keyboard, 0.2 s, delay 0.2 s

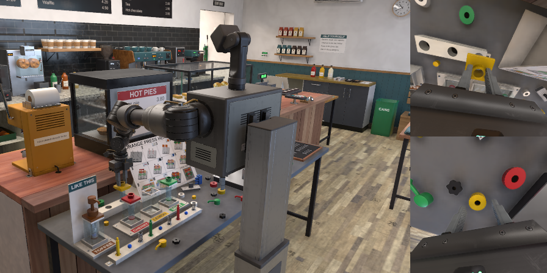R 121 810 1747, 0 100 0, -6 0 100, 58. L -385 718 1547, 0 100 0, 61 -1 79, 29. Base. Camera 856, 1 29 96, 100 -3 0

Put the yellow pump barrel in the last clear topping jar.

L> d13 r31 s6 x5
